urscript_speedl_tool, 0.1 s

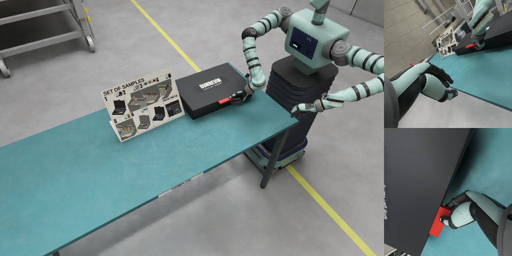R 234 1103 1217, -97 24 -5, 24 97 2, 5, tips 13 30 103, 18 48 104, 3 48 105. L 536 997 973, -25 96 15, 97 26 -3, 16, tips 13 -25 104, 18 -54 105, 3 -54 105. Base. Camera 1180, 0 75 66, 100 0 0

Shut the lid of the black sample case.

speedl(in_tool([-0.003, -0.019, -0.017, 0.02, -0.01, 0.02]), a=5) # right
rq_move(254) # right
set_thumb([0.000, 0.000, 0.000]) # right
set_index([0.000, 0.000, 0.000]) # right
set_middle([0.000, 0.000, 0.000]) # right
speedl(in_tool([-0.004, -0.004, 0.004, 0.00, 0.00, 0.00]), a=5) # left
rq_move(206) # left
set_thumb([0.000, 0.000, 0.000]) # left
set_index([0.000, 0.000, 0.000]) # left
set_middle([0.000, 0.000, 0.000]) # left
set_base([0.000, 0.000, 0.00])
